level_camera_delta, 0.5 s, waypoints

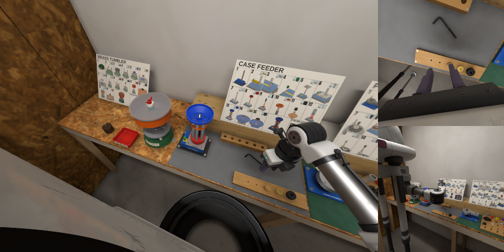R 314 524 222, -1 100 1, 99 0 14, 38. Base. Camera 660, 0 77 64, 100 0 0

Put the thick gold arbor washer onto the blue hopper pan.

R575568442499469499500 B500500500
